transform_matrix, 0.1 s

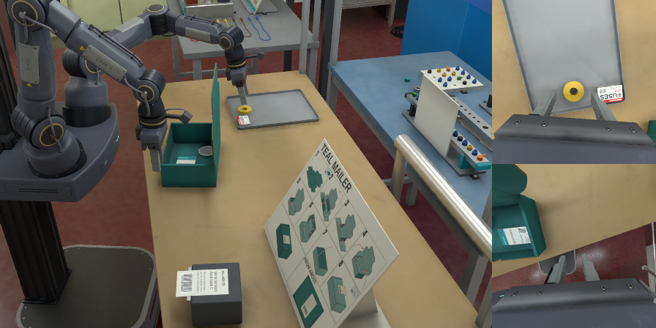R 381 -247 162, 0 0 -100, 0 -100 0, 30. L 577 331 65, 20 0 -98, 0 -100 0, 67. Base. Camera 684 -1432 977, -5 82 -56, 100 6 0
right matrix: 1.000 0.004 -0.003 0.381 0.004 -1.000 -0.001 -0.247 -0.003 0.001 -1.000 0.162; gripper: 0.030
left matrix: 0.980 -0.003 0.201 0.577 -0.003 -1.000 0.000 0.331 0.201 0.000 -0.980 0.065; gripper: 0.067
base: 0.000 0.000 0.000

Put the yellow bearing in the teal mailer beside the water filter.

right matrix: 1.000 0.004 -0.002 0.381 0.004 -1.000 -0.001 -0.247 -0.002 0.001 -1.000 0.162
left matrix: 0.980 0.005 0.200 0.575 0.005 -1.000 0.001 0.331 0.200 0.000 -0.980 0.052
